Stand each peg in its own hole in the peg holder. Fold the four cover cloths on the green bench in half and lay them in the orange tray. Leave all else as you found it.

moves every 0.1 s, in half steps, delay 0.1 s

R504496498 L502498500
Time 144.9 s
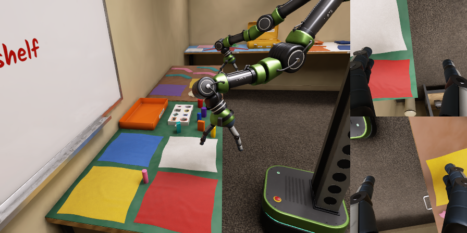C527 R599624658500600500409500541126t500425646i512574647m488574647e646532618 L540624424500600500591500459126t500575645i512426647m488426647e605550455

R504496498 B502500501
B508502504
B517504508
B526506513
B533507517
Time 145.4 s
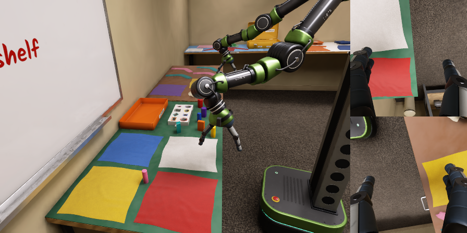C527 R594624657500600500408500540126t500425646i512574647m488574647e642531618 L538623422500600500592500460126t500575645i512426647m488426647e603550454

B540509520
L500500500 B545511523
B550512525
B552512526
B553512527
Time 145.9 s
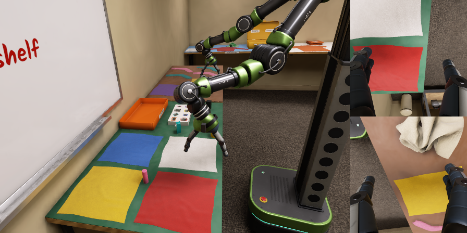C527 R560624652500600500405500533126t500425646i512574647m488574647e613531617 L522624414500600500594500467126t500575645i512426647m488426647e586550451

B552512527
B551512526
B548511524
B544510522
B538509519
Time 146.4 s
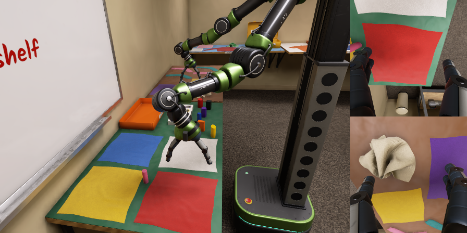C527 R521624643500600500403500524126t500425646i512574647m488574647e578532613 L506624403500600500597500476126t500575645i512426647m488426647e566550446

B531507516
B522505512
B514503507
hold
hold
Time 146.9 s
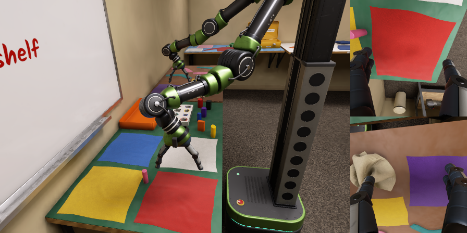C527 R503624638501600500402500520126t500425646i512574647m488574647e559532609 L498624396500600500598500480126t500575645i512426647m488426647e556550442

hold
hold
hold
hold
hold
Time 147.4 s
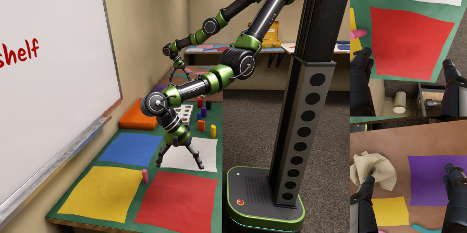C527 R504624638500600500402500520126t500425646i512574647m488574647e558532609 L499624397500600500598500480126t500575645i512426647m488426647e555550442

hold
hold
hold
E490503
E465511
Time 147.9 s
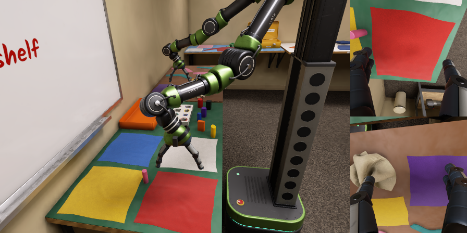C527 R504624638500600500402500520126t500425646i512574647m488574647e558532609 L499624397500600500598500480126t500575645i512426647m488426647e555550442

E434522
E410530
E405531
E423525
hold
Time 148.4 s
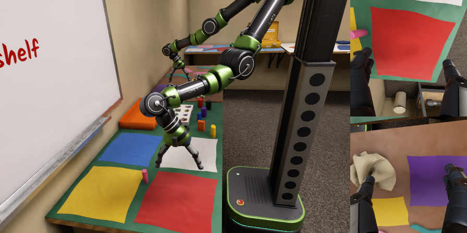C527 R503624638500600500402500520126t500425646i512574647m488574647e558532609 L498624397500600500598500480126t500575645i512426647m488426647e555550442

hold
hold
hold
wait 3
R505498497500496500500 L500496502500504500500
R505498495500492500500 L496496503500510500500t500499500i500501500m500501500
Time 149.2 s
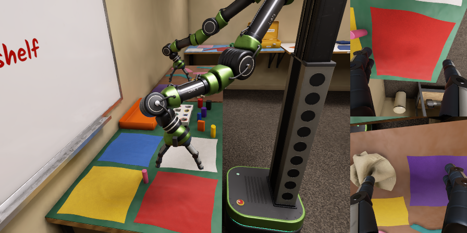C527 R504624638500600500402500520126t500425646i512574647m488574647e558532609 L498624397500600500598500480126t500575645i512426647m488426647e555550442

R504498489500484500500 L491496506500518500500t500495501i500504501m500504501
R503498485500476500500 L485496507500526500500t500497500i500503500m500503500
R502500479500468500500 L480494510500536500500t500496501i500503501m500503501
R502502477500464500500 L476494513500542500500t500499499i500501499m500501499
R501502475500460502500 L474492513500546500500t500497501i500502501m500502501
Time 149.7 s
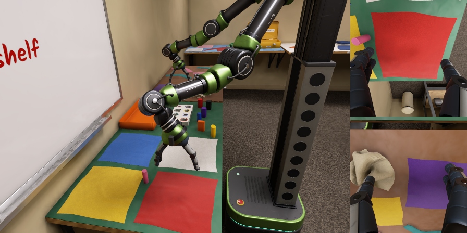C527 R503624636501600500400501508126t500425646i512574647m488574647e560535607 L496624398501600500595500467125t500571646i512430647m488430647e554550443

R503504475500458500500 L474492513500546500500t500499499i500502499m500502499
R501502475500458500500 L474492511498546502500t500496501i500503501m500503501
R501502475500458500500 L474492511498546502500t500499499i500501499m500501499
R501504475500460500500 L474494511498546502500t500497500i500502500m500502500
R501504475500458502500 L474492513500546500500t500493501i500505501m500505501
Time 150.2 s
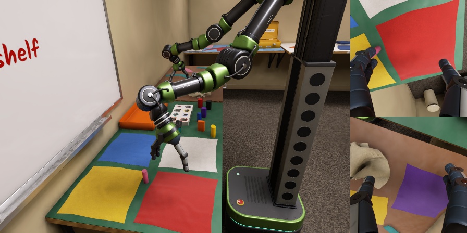C527 R503625630500600500402500479126t500425646i512574647m488574647e563541600 L490623400500600500579500439118t500567646i512433647m488433647e554551446

R501504473500458500500 L474492513500546500500t500499500i500501500m500501500
R500502469500458500500 L474492513500548500500t500495501i500504501m500504501
R500500459500460500500 L474494513500548500500t500501499i500499499m500499499
R502500449500462502500 L474494511500548500500t500496500i500503500m500503500
R505498432500462502500 L474494511500546502500t500501499i500499499m500499499
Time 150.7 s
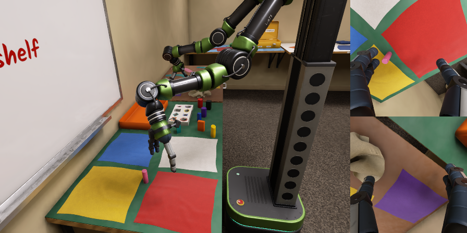C527 R502626624500600500413500451126t500425646i512574647m488574647e568547594 L484621402501600500554500416109t500562647i512436648m488436648e554552449

R506498417500462500500 L474492511498546502500t500494501i500504501m500504501
R506496407500462500500 L474492513498546502500t500501499i500501499m500501499
R507496403500462500500 L474492513498546500500t500497500i500502500m500502500
R509496400500464500500 L474492513500546500500t500502499i500500499m500500499
R509496400500464500500 L474492513500546500500t500497500i500502500m500502500
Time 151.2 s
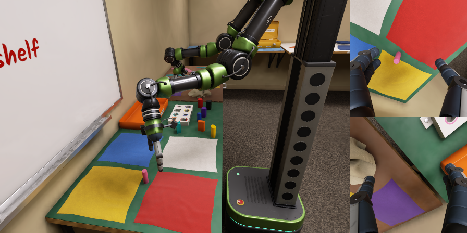C527 R503626608500600500430500429126t500425646i512574647m488574647e575554585 L478620405500600500523500403105t500560646i512439647m488439647e555553451

R507494401500464500500 L474492513500546502500t500491501i500506501m500506501
R507494401498462500500 L474494513500546502500t500499500i500501500m500501500
R507496401498462500500 L474494511500546502500t500496500i500504500m500504500
R507496401498462500500 L474492511500548500500t500502499i500501499m500501499
R507496401500464500500 L474492511500546500500t500498500
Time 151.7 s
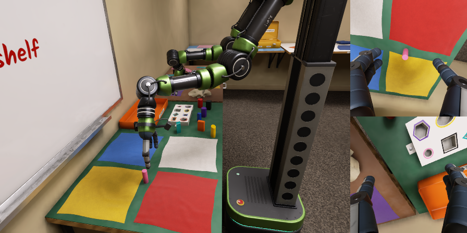C527 R504625587500600500451500413126t500425646i512574647m488574647e581558576 L472620407500600500490500400097t500556646i512442647m488442647e555553453

R507496401500464500500 L474492513498546502500t500493500i500505500m500505500
R507496401500464500500 L474492513500546502500t500499500i500501500m500501500
R507494403498464500500 L474492513500546502500t500496500i500504501m500504501
R508494409498466500500 L476492511500544500500t500503500i500501500m500501500
R507494421498470500500 L480492510500538502500t500501500i500499500m500499500
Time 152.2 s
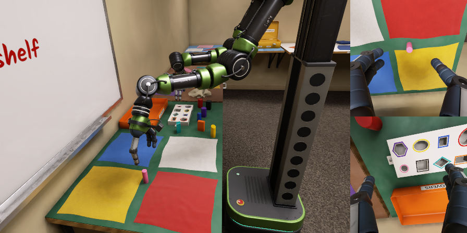C527 R504624566500600501475501403126t500425646i512574647m488574647e584559568 L466619409500600500458500409089t500552646i512446647m488446647e555554453

R506496440500476500500 L485494509500528502500t500503499i500500499m500500499
R504498458500484500500 L491494506500520502500
Li500501500m500501500
R502498491498496500500
hold
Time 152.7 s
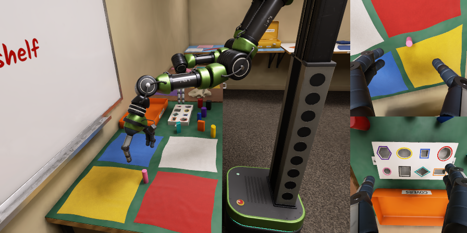C527 R505624553500600501491501400126t500425646i512574647m488574647e585559564 L463618411500600500440500420091t500554645i512447646m488447646e555553453

L503498504
hold
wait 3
R505498503 L505496503
hold
hold
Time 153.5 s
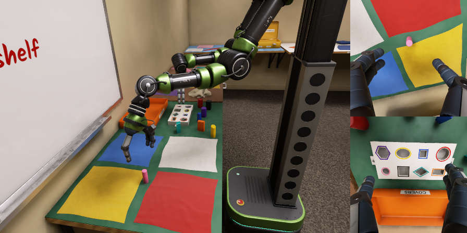C527 R505624553500600500492500400126t500425646i512574647m488574647e585559564 L463618411500600500440500420091t500555645i512447647m488447647e555553453

L504496501
hold
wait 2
R508496500500496500500t500502501i500498501m500498501
R518494496500492500500t500507503i500495502m500495502
R533490493500482500500t500504500i500498500m500498500
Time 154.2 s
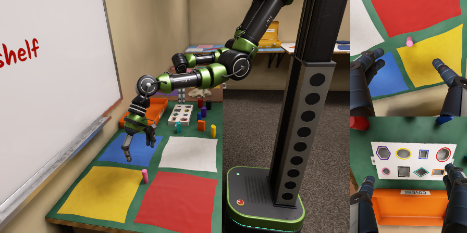C527 R506623553500600500494500400126t500427647i512572647m488572647e587559564 L463618411500600500440500420091t500555645i512447647m488447647e556554453

R549486488500474500500t500508503i500494502m500494502
R562480486500464502500t500498498i500500499m500500499
R572478484500460500500t500505498i500494499m500494499
R578478480500456500500t500506497i500492498m500492498
R580478480500454500500t500509499i500491499m500491499
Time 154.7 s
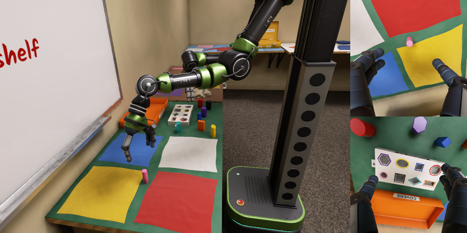C527 R516620550500600500514500401115t500433646i512566648m488566648e597564566 L463618411500600500440500420091t500555645i512447647m488447647e556554453

R580478480500454500500t500506500i500498500m500498500
R580476480500454500500t500510501i500494501m500494501
R574478481500458500500t500503500i500497500m500497500
R566480485500464500500t500504499i500492499m500492499
R551486488500472500500t500503499i500498499m500498499
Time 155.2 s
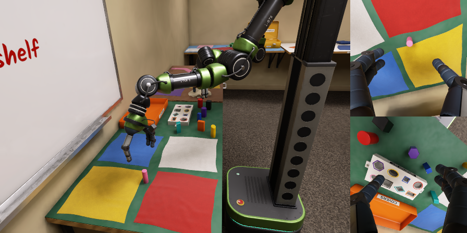C527 R532616546500600500545500411095t500444646i512557647m488557647e614569571 L463618411500600500440500420091t500555645i512447647m488447647e555554453

R535490493500480500500t500504500i500496500m500496500
R520494496t500504500i500497500m500497500
Rt500509500i500492500m500492500
Rt500502500i500499500m500499500
Rt500498500i500500499m500500499
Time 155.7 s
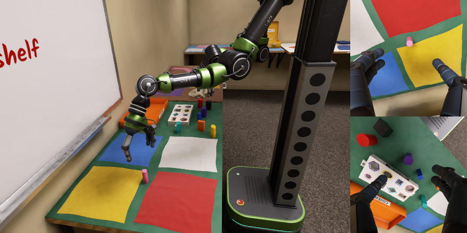C527 R538614544500600501555501416080t500452645i512549647m488549647e621570574 L463618411500600500440500420091t500555645i512447647m488447647e555553453

Ri500502500m500502500
hold
R502504502 L502502502
R502516502e498518498 L502514502e498516500
R502536502e498536498 L502534502e496534501
R502554502e498552500 L502552502e498550500
R500562502e498556500 L502560502e496554501
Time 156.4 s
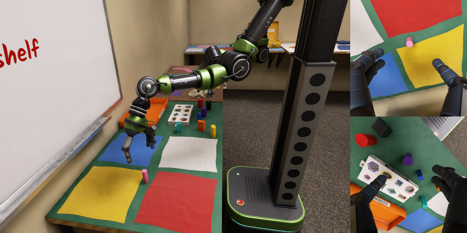C527 R538618544500600500554501416086t500449645i512551647m488551647e621574574 L463621411500600500440500420091t500555645i512447647m488447647e555558453

R500562502e498556500 L502560502e496554499
R502552502e498556498 L502552502e498554500
R502536502e498548498 L502534502e498546500
hold
R502504502
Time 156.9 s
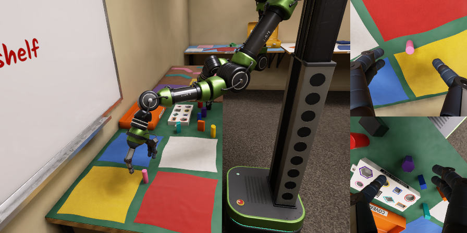C527 R538628544500600500554501416086t500449645i512551647m488551647e621583574 L463632411500600500440500420091t500555645i512447647m488447647e555567453

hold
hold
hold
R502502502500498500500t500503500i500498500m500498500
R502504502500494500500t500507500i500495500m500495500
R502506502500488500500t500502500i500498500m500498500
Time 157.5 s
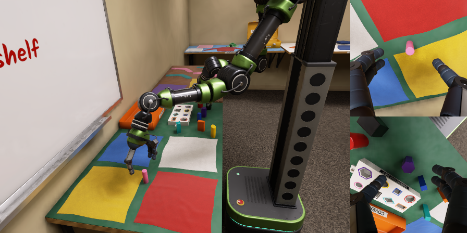C527 R538629544500600500555501416085t500449645i512551647m488551647e621584574 L463633411500600500440500420091t500555645i512447647m488447647e555568453

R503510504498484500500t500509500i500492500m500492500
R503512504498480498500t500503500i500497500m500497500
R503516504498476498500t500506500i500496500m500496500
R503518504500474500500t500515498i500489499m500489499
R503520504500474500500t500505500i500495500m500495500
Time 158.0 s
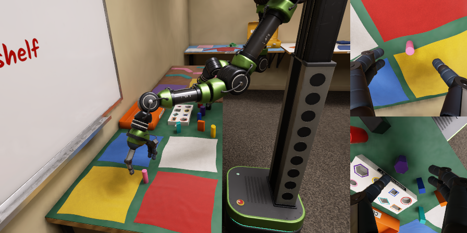C527 R538631545500600500564499423071t500457645i512544647m488544647e623585575 L463632411500600500440500420091t500555645i512447647m488447647e555568453

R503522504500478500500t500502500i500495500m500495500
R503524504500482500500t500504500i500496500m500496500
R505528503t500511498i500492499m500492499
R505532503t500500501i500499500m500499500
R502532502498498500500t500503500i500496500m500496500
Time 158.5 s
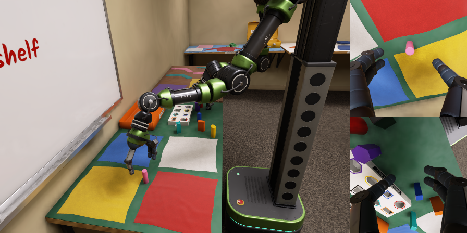C527 R538636545501600500575499433049t500469645i512535646m488535646e625585577 L463633411500600500440500420091t500555645i512447647m488447647e555568453

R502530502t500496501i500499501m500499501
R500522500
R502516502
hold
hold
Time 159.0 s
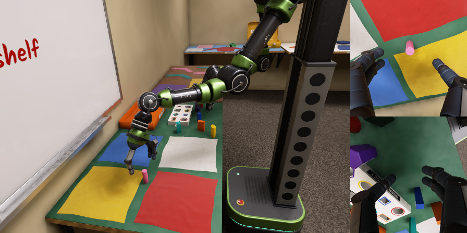C527 R538642545501600499575499434048t500467645i512532647m488532647e625585577 L463633411500600500440500420091t500555645i512447647m488447647e555568453

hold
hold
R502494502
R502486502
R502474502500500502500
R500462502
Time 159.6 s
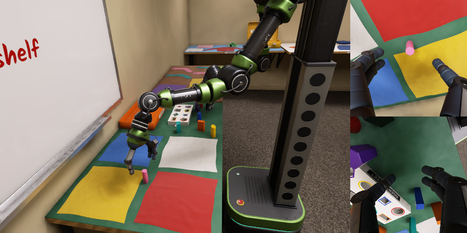C527 R538641545501600499575499434048t500467645i512532647m488532647e626585577 L463633411500600500440500420091t500555645i512447647m488447647e555568453

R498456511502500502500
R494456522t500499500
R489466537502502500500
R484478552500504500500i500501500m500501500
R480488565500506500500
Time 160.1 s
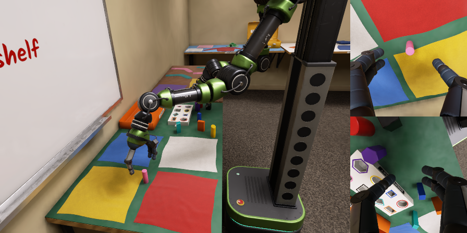C527 R536633549500600500575500434049t500466645i512532647m488532647e626585577 L463633411500600500440500420091t500555645i512447647m488447647e555568453

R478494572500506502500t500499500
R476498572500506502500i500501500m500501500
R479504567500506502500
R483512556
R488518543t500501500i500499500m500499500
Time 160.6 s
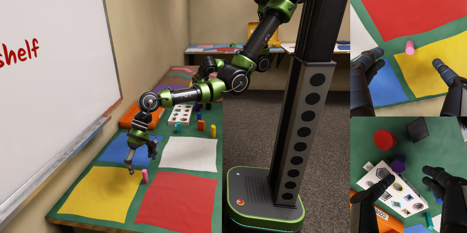C527 R531633563500600500572500431051t500466645i512533647m488533647e626585578 L463633411500600500440500420091t500555645i512447647m488447647e555568453

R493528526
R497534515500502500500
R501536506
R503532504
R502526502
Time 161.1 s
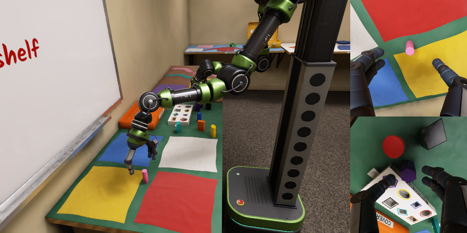C527 R530639567500600500571500430049t500466645i512533647m488533647e626585578 L463633411500600500440500420091t500555645i512447647m488447647e555568453

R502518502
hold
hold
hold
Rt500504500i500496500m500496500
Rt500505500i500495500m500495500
